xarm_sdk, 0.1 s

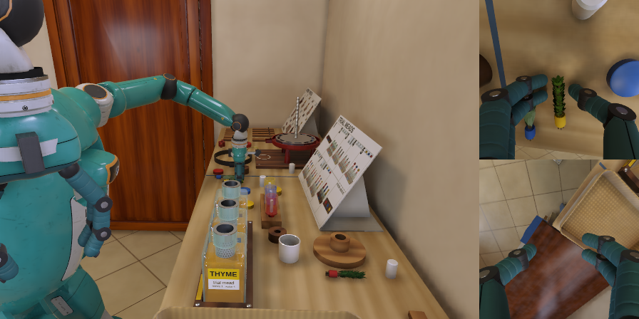R 301 -432 337, 1 0 -100, 78 63 1, 58, tips 0 -38 145, 12 37 146, -12 37 147. L 471 509 17, 0 8 -100, 1 -100 -8, 25, tips 0 20 144, 12 -22 146, -12 -22 146. Base. Camera 505 -723 544, -3 94 -34, 100 3 0
right.set_servo_cartesian([300.9, -431.6, 337.1, 179.6, 0.5, 129.0])
right.set_gripper_position(389)
right.move_thumb(0.0, -38.0, 145.3)
right.move_index(11.5, 36.5, 146.3)
right.move_middle(-11.5, 37.2, 146.8)
left.set_servo_cartesian([470.7, 509.3, 17.3, -175.4, 0.0, 0.8])
left.set_gripper_position(171)
left.move_thumb(0.0, 20.2, 144.3)
left.move_index(11.5, -22.2, 146.2)
left.move_middle(-11.5, -22.1, 146.3)
base.move(0.0, 0.0, 0.0)

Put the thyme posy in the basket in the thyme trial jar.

right.set_servo_cartesian([301.3, -431.4, 337.0, 179.6, 0.5, 129.1])
right.move_thumb(0.0, -38.2, 145.3)
right.move_index(11.5, 36.8, 146.3)
right.move_middle(-11.5, 37.6, 146.9)
left.set_servo_cartesian([470.7, 508.7, 16.0, -175.4, 0.1, 0.8])
left.set_gripper_position(141)
left.move_thumb(0.0, 16.7, 145.8)
left.move_index(11.5, -15.1, 146.6)
left.move_middle(-11.5, -14.5, 146.8)
base.move(0.1, -0.1, 0.0)
